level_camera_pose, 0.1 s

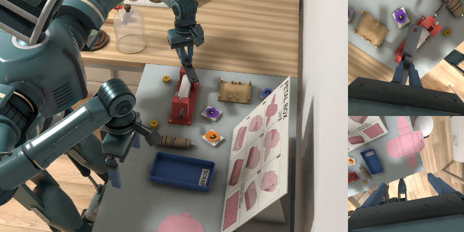R -133 938 741, 0 100 0, -31 0 -95, 110. L 12 1143 1341, 1 100 1, -96 1 -27, 15. Base. Camera 1305, -2 73 69, 100 3 0
R467734435500600500469500405110 L503786585501600501404501473015 B500500500

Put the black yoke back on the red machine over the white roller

L501788577501600500400501508007
